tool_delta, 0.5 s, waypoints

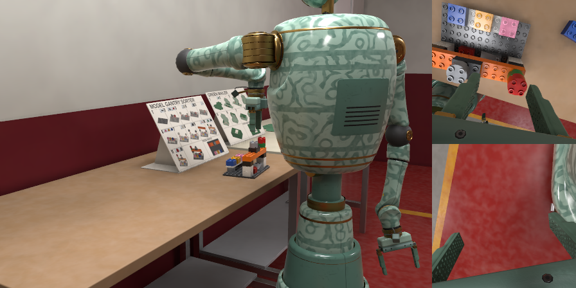R 674 764 1531, 21 96 -20, -98 21 -3, 110. L 155 273 1756, 0 100 -1, 40 1 91, 60. Base. Camera 1301, 0 19 98, 100 1 0

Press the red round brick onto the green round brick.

R500500500 L551427455501500500500 B500500500
